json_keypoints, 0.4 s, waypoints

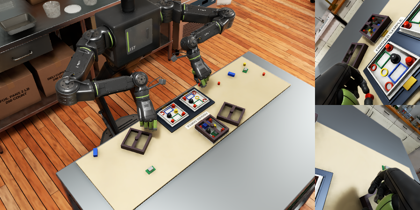R 442 -216 59, 1 -1 -100, 93 -36 1, 16, tips 17 25 106, 17 69 108, 6 43 74, -10 41 66, -22 39 59. L 395 148 62, 2 15 -99, -98 18 1, 2, tips 17 -34 106, 19 -57 108, 6 -45 65, -10 -42 58, -22 -41 52. Base. Camera 1146 -780 1122, -53 45 -72, 65 76 0
{"right": {"points": [440.2, -215.1, 179.3, 424.8, -209.2, 59.1, 458.4, -222.2, 59.5], "thumb": [16.8, 25.0, 106.4], "index": [17.0, 69.0, 107.9], "middle": [5.7, 43.1, 74.1], "ring": [-9.7, 40.5, 65.8], "little": [-21.7, 38.9, 59.4]}, "left": {"points": [393.0, 130.4, 180.8, 384.7, 150.2, 62.2, 406.2, 146.3, 62.1], "thumb": [17.5, -33.9, 106.4], "index": [19.0, -56.9, 108.1], "middle": [6.2, -44.8, 64.9], "ring": [-10.4, -41.6, 57.5], "little": [-21.7, -40.9, 52.4]}, "base": [0.0, 0.0, 0.000]}

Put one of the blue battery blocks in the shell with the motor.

{"right": {"points": [422.4, -282.1, 177.4, 410.8, -269.8, 57.2, 435.0, -296.2, 57.5], "thumb": [16.8, 25.5, 106.0], "index": [16.5, 68.6, 107.7], "middle": [5.7, 43.2, 74.2], "ring": [-9.7, 40.2, 65.1], "little": [-21.4, 39.0, 58.7]}, "left": {"points": [390.3, -30.2, 183.1, 388.3, -1.0, 66.3, 407.5, -6.4, 66.3], "thumb": [18.0, -36.5, 105.0], "index": [19.6, -52.6, 105.9], "middle": [6.3, -44.6, 65.0], "ring": [-9.7, -41.0, 58.0], "little": [-21.3, -40.9, 52.3]}, "base": [0.1, 0.0, 0.000]}
